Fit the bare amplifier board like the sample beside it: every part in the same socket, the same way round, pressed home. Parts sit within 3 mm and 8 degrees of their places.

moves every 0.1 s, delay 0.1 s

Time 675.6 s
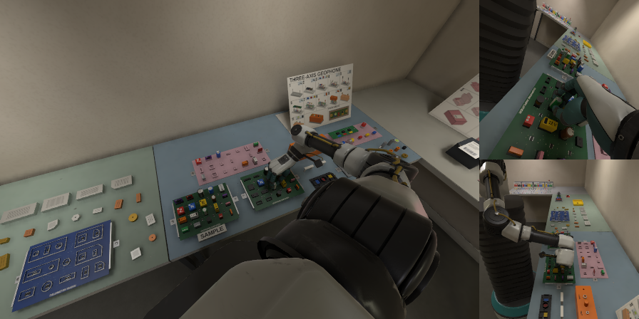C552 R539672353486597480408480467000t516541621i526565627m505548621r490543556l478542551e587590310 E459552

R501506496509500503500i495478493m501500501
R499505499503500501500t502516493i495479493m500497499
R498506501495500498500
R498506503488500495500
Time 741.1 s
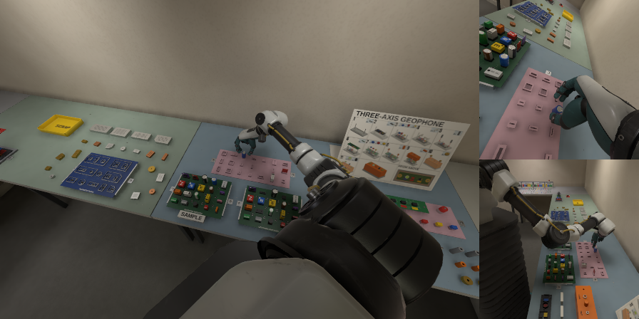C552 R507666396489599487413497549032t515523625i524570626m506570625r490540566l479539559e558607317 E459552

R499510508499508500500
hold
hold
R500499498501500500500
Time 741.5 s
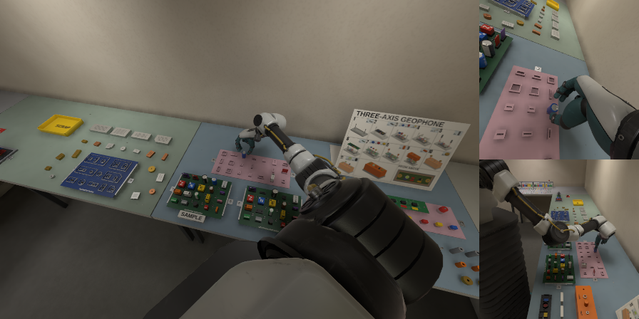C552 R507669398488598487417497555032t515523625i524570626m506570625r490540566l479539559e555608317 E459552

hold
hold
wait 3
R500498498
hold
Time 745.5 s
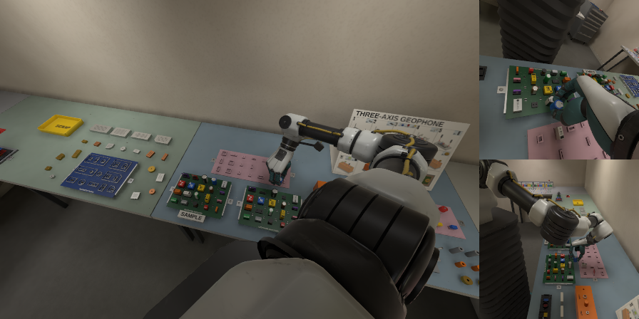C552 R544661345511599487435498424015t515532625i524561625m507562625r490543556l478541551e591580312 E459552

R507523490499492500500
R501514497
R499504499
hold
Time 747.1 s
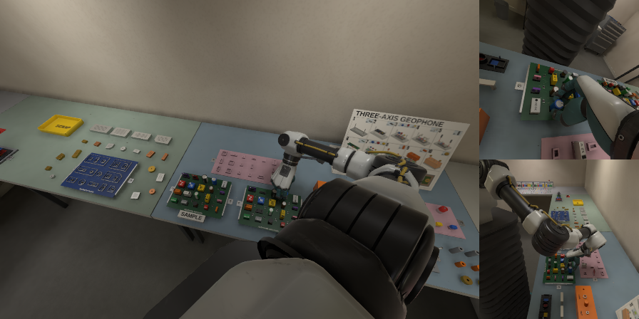C552 R548672341512598487440497420014t516532624i524560626m506561625r490543556l478541551e588591307 E459552

R500508498r500501500
R500508498
R501509498t502529488
hold
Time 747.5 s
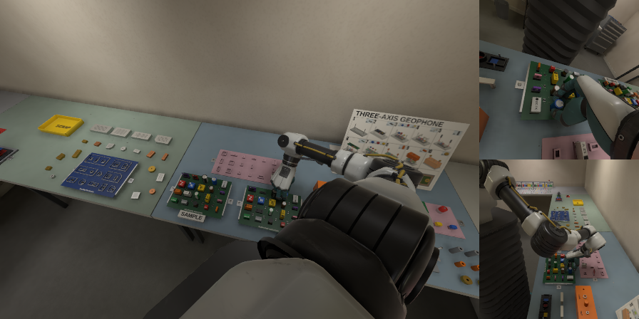C552 R548673341512598487441497420013t516532624i525560625m507561624r490543556l478541551e588593307 E459552

hold
R500504498
R500500499t502522492i497489496m499490496
R499499498t501508498i499496499m500497499
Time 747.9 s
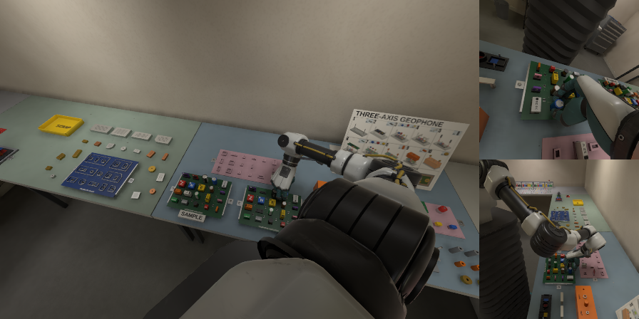C552 R548673341512598487440497420013t516533624i525560625m507561624r490543556l478541551e588592307 E459552

R499500498t500499500i500501500m500501500
Rt500497500i500503500m500503500
Rt500496500i500504500m500505500
hold
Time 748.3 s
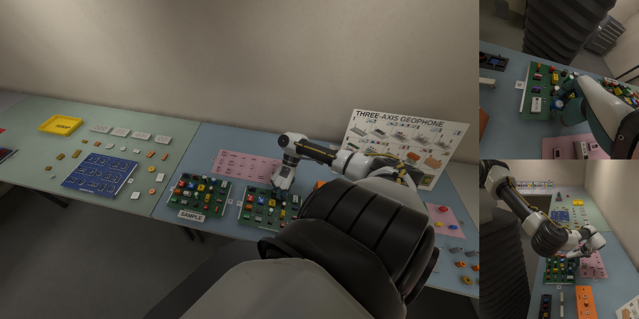C552 R548673341512598487440497420018t515530624i525562626m506563625r490543556l478541551e588592306 E459552

Rm500501500
Rt500499500i500503500r500498503l500499501
R499495500
R499481501500502499500l500500501
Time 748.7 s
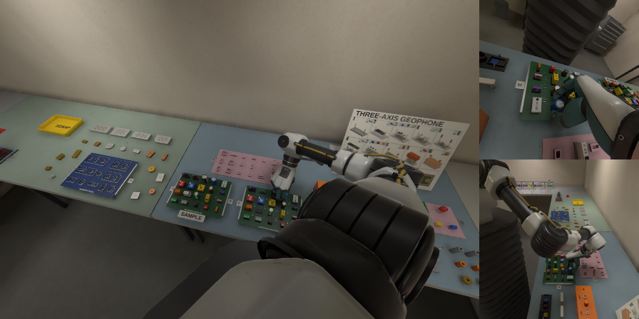C552 R548673340512598487440497420023t515528624i525565626m506566625r490543557l478541551e588592306 E459552

R498468505499507499500t500501500i499499500m500501501r500499507l501498508
R493467516498521498500i499499500m500500501r500499504l501499505
R488475528496537497500
R487490535494546497500r500500502l500500502
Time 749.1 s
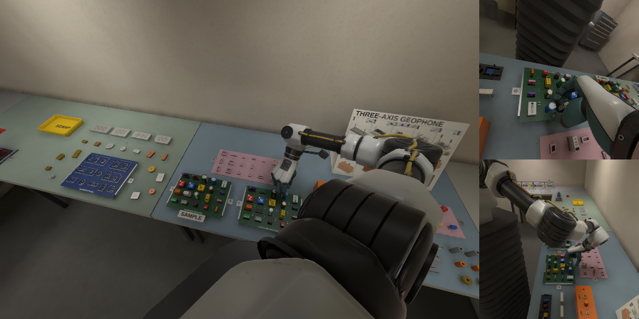C552 R547663344512598484429497429023t515528624i524566626m506566625r490541564l479539558e592578312 E459552

R487504537493547498500
R488515535493546499500
R489520531494542500500
R492521521496531500500
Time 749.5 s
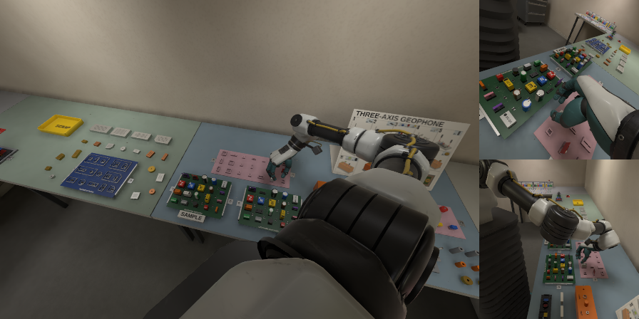C552 R540665360497595469400496499023t515528624i524566626m506566625r490541566l479539559e589583312 E459552

R494518512498519500500
R496511505500509500500
hold
hold
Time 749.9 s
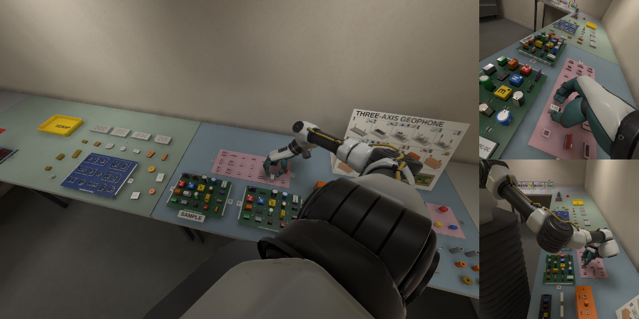C552 R538671365488594468403496524023t515528624i524566626m506566625r490541566l479539559e587589311 E459552

R500498499500500500500
hold
R499500500
R499505500
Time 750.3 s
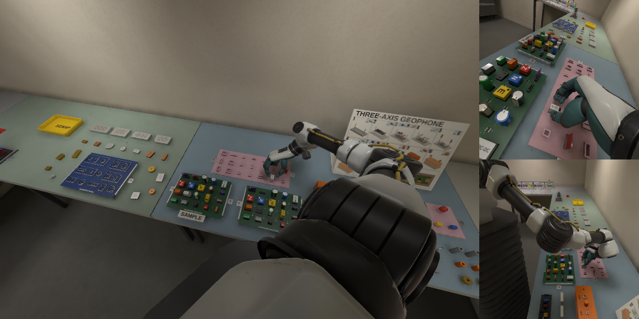C552 R538671365488594468403496524023t515528624i524566626m506566625r490541566l479539559e586589311 E459552

R499510500
R499510500500499500500
R499507500t500504500i500494500m500495500
R499503499
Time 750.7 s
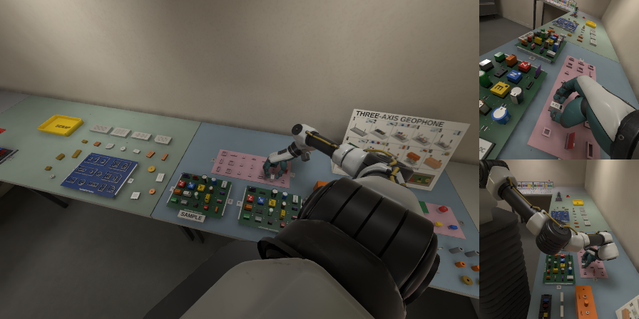C552 R538675366488594467403496523022t515528624i524566626m506565626r490541566l479539559e583594310 E459552

Ri500494500m500494500
Rt499503501i500494500m500494500
Rt499503501i500494500m500494500
Rt500502500m500499500
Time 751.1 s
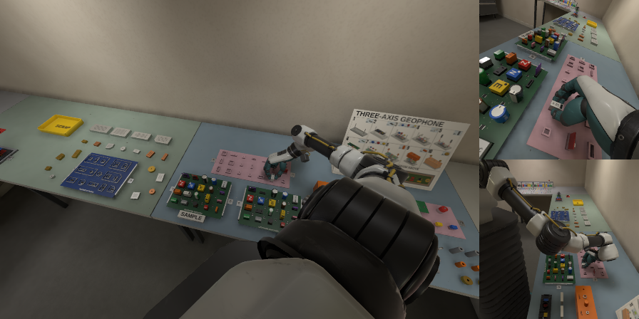C552 R538676366488594467403496523012t515532624i524559626m506559626r490541566l479539559e583595310 E459552

Rt501505498i499497498m500498498
Rt501509497i499496498m499496498r500500498l500501498
Rt501513495i498495497m499494497r500500497l501500497
R499498499t501512496l501501497
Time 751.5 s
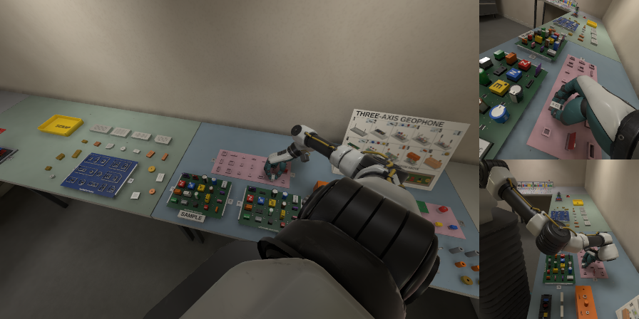C552 R538676366488594467403496523010t515533625i524557626m506558625r490541565l479539559e583594310 E459552

R499497499i499493498m500493497r500500497l501501498
R499492499i499493498r500500497l500500498
R498487500500501500500l500500498
R490481507500506500500r499500497l500500498
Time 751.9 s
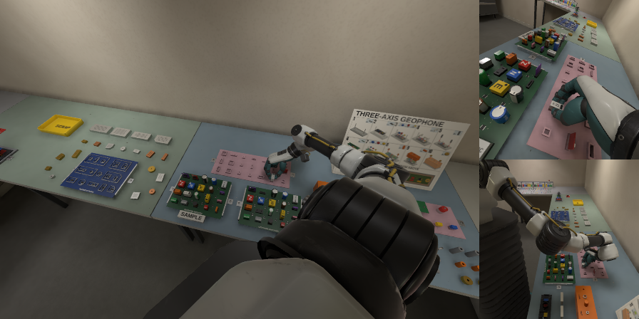C552 R538674366488594467403496523008t515533624i524557625m506557625r491541561l479540555e585592310 E459552

R479476514500513500500
R468478519500521499500m499494498r500501497l500501498
R461483520500528499500
R465487512501528500500
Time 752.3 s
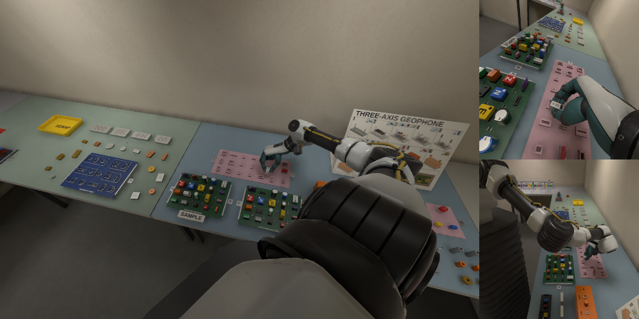C552 R530667371483594470409497541008t515533624i524557625m506557625r490541558l479540553e587588311 E459552

R474490502501526500500r500501499l500501498
R481492495501523500500
R484493493500520501500
R486495491500519501500r499501499
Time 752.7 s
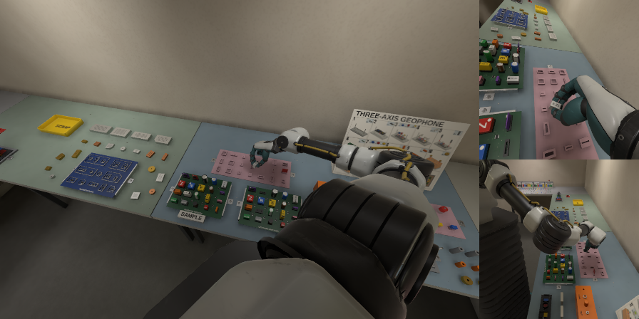C552 R518663374474594479431497572008t515533624i524557625m506557626r490542557l478542551e591587307 E459552

R490496486500519500500
R493496481500518500500
R494496479501518500500
R495497477501519500500
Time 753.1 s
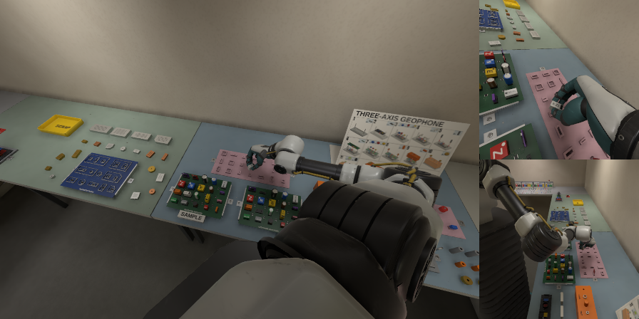C552 R513661368468594488455496589008t515533624i524557625m506557626r490543556l478542551e594593296 E459552

R499498469500521500500
R503499459500522500500
R506500453500523500500
R509502449500522500500
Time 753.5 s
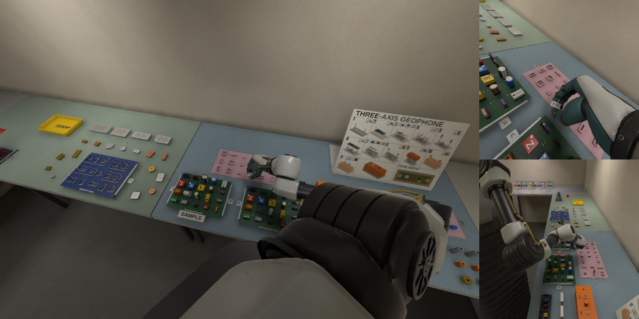C552 R514661353466594499486496599008t515533624i524557625m506557626r490543556l478542550e595601275 E459552

R511504447500521500500
R512510448500519500500
R512515454500516500500
R507518469500510500500
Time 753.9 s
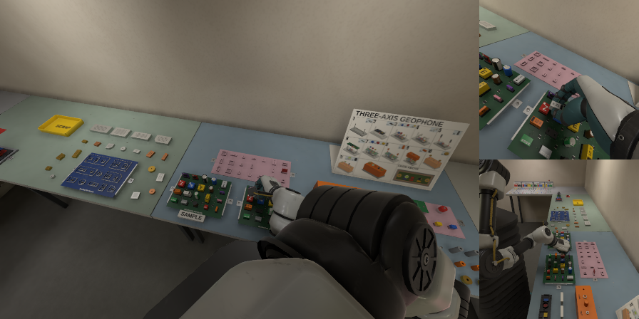C552 R519663334467594509514496599008t515533624i524557625m506557626r490543556l478542550e587608248 E459552

R503519485
R500512496499501500500
hold
hold
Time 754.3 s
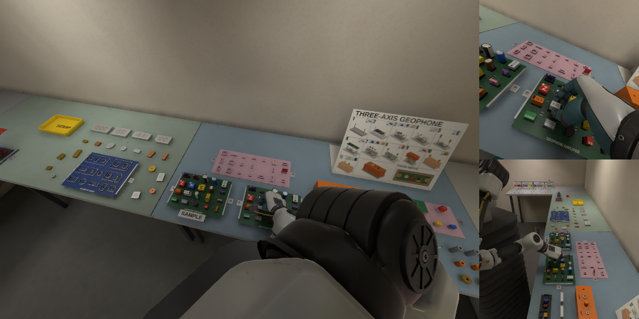C551 R521670326468594512523496597008t515533624i524557625m506557626r490543556l478542550e580610234 E459552

hold
hold
hold
R498499501
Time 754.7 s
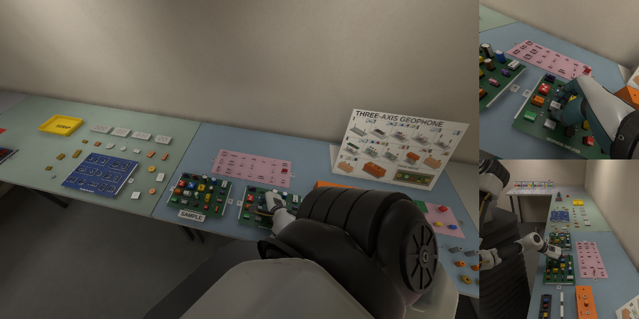C551 R521670325468594511523496597008t515533624i524557625m506557626r490543556l478542550e580610234 E459552

hold
R498499501
hold
hold
